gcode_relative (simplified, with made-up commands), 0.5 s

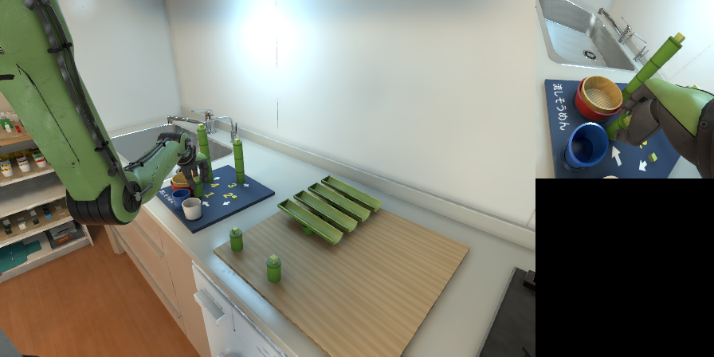R 523 -172 79, 12 -1 -99, 99 -3 12, 24, tips 15 27 124, 22 64 125, 4 66 126, -12 59 122. Base. Camera -266 -493 532, 87 9 -48, 9 -100 -3

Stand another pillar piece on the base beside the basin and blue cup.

G91 G1 X-0.4 Y0.6 Z-10.8 A0.0 B0.0 C0.0 S8.7
